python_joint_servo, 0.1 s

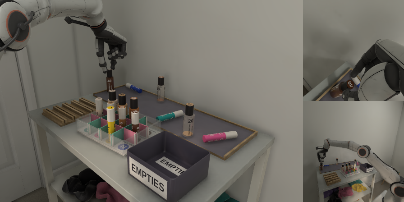R joints -27 47 44 -26 61 -1, 805 375 924, 1 0 -100, 97 26 1, 20, tips 21 38 177, 21 96 178, 9 61 105, -14 57 94, -30 55 85. Torso joints 348. Base. Camera 115 -455 1200, 71 60 -38, 65 -76 1
arm.servo_j([-0.475, 0.812, 0.775, -0.452, 1.073, -0.018])
arm.gripper.move(0.020)
arm.move_thumb(0.021, 0.038, 0.177)
arm.move_index(0.021, 0.096, 0.178)
arm.move_middle(0.009, 0.061, 0.105)
arm.move_ring(-0.014, 0.057, 0.094)
arm.move_little(-0.030, 0.055, 0.085)
torso.move(0.348)
base.move(0.000, 0.000, 0.000)

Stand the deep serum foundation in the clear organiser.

arm.servo_j([-0.476, 0.807, 0.813, -0.445, 1.032, 0.004])
arm.gripper.move(0.008)
arm.move_thumb(0.021, 0.045, 0.177)
arm.move_index(0.022, 0.086, 0.178)
arm.move_middle(0.009, 0.062, 0.105)
arm.move_little(-0.030, 0.055, 0.084)
